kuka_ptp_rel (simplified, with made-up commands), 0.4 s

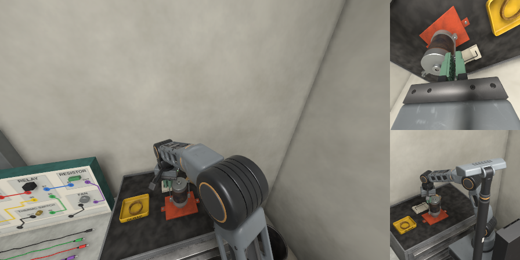R joints -20 15 99 0 66 42, 470 154 180, -1 0 -100, 38 93 0, 7. Torso joints 575. Base. Camera 28 144 673, 86 -23 -46, -25 -97 0

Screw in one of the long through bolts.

PTP_REL {A1 0.11, A2 0.11, A3 -0.13, A4 0.23, A5 0.18, A6 47.33}
GRIP(0.0)
